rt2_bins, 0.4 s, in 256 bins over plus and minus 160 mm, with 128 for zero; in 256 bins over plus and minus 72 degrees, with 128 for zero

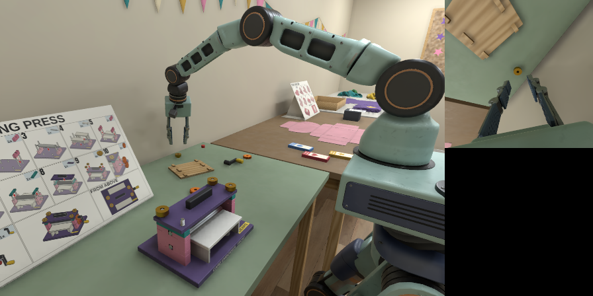R 763 -104 887, 24 -22 -94, 69 73 1, 45. Base. Camera 43 638 1203, 53 -79 -33, -83 -56 3

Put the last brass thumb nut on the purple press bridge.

0 135 124 123 127 128 133 172 128 128 128
